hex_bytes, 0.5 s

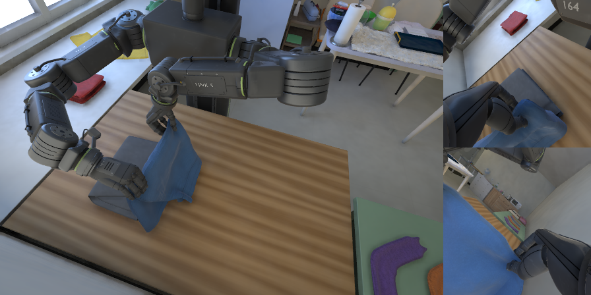R -164 508 248, 36 93 -9, 90 -37 -22, 1, tips 15 29 104, 18 45 106, 2 42 107, -11 39 103, -24 40 92. L -121 508 447, 36 93 -8, 90 -37 -22, 3, tips 12 -25 105, 18 -42 105, 3 -41 106, -11 -40 103, -23 -40 92. Base. Camera 712, 6 80 60, 100 -7 0

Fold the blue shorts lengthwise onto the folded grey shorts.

84964082F6FE7FB7FDFFF8008008008008008008008008008008008008008008008536218207097F87FEFFF800800800800800800800800800800800800800800800800800800
